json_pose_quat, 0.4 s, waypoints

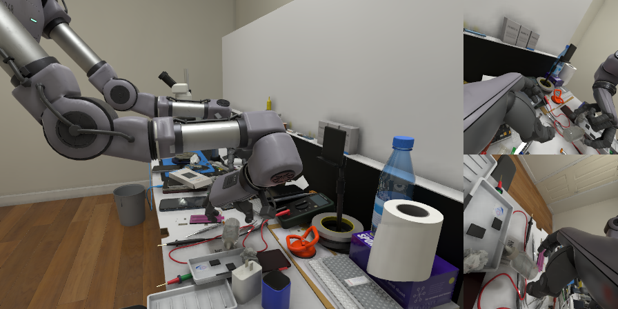R 482 -189 62, 26 46 -85, -87 48 0, 64, tips 15 8 124, 24 86 125, 5 86 126, -11 40 66, -27 38 59. L 569 -39 125, -37 -78 -50, -91 42 0, 60, tips 15 -9 124, 24 -84 125, 5 -84 125, -11 -40 66, -27 -38 59. Base. Camera 319 -733 378, 28 92 -28, 96 -29 -1
{"right": {"position": [0.482, -0.189, 0.062], "rotation": [0.238, -0.488, 0.828, 0.140], "gripper": 0.064, "thumb": [0.015, 0.008, 0.124], "index": [0.024, 0.086, 0.125], "middle": [0.005, 0.086, 0.126], "ring": [-0.011, 0.040, 0.066], "little": [-0.027, 0.038, 0.059]}, "left": {"position": [0.569, -0.039, 0.125], "rotation": [0.422, 0.465, -0.731, 0.268], "gripper": 0.060, "thumb": [0.015, -0.009, 0.124], "index": [0.024, -0.084, 0.125], "middle": [0.005, -0.084, 0.125], "ring": [-0.011, -0.040, 0.066], "little": [-0.027, -0.038, 0.059]}, "base": [0.000, 0.000, 0.000]}

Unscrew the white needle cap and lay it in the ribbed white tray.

{"right": {"position": [0.479, -0.197, 0.035], "rotation": [0.242, -0.508, 0.812, 0.153], "gripper": 0.048, "thumb": [0.015, 0.018, 0.124], "index": [0.024, 0.079, 0.125], "middle": [0.005, 0.079, 0.125]}}
